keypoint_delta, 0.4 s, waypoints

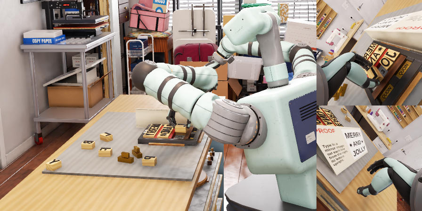R 182 497 2107, 0 100 0, -99 0 11, 53, tips 13 6 104, 18 72 105, 3 72 106. L 61 554 1790, 1 100 0, 92 -1 -39, 35, tips 13 -12 105, 18 -61 105, 3 -60 105. Base. Camera 617, -1 26 97, 100 3 0

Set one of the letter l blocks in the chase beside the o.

R499500499505499500496500501t500500500i500500500m500500500 L498500513487500515509499489t501488499i500507499m500505499 B500500500
